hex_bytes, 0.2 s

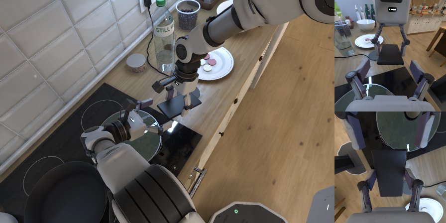R 1 574 386, -19 97 -15, -60 0 80, 71. L -48 557 350, 78 26 57, 59 0 -81, 96. Camera 729, -5 85 53, 100 5 0

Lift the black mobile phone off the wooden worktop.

8BA7F97D28008008005B8800800801800800800000
